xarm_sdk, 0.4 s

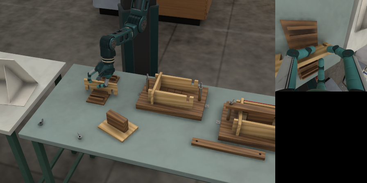R 326 -371 75, -31 -45 -84, -82 -32 47, 38, tips 0 -27 153, 24 14 153, -24 14 153. Base. Camera 1703 -528 1133, -74 21 -64, 29 96 -3
arm.set_servo_cartesian([326.4, -371.1, 75.4, 150.5, -15.7, -60.1])
arm.set_gripper_position(220)
arm.move_thumb(0.0, -27.5, 152.6)
arm.move_index(23.8, 13.7, 152.5)
arm.move_middle(-23.7, 13.7, 152.6)
base.move(0.0, 0.0, 0.0)

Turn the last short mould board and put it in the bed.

arm.set_servo_cartesian([326.9, -371.7, 66.2, 150.7, -15.9, -59.9])
arm.set_gripper_position(219)
arm.move_index(23.5, 13.4, 152.8)
arm.move_middle(-24.0, 13.7, 152.7)
base.move(-0.1, 0.0, 0.0)
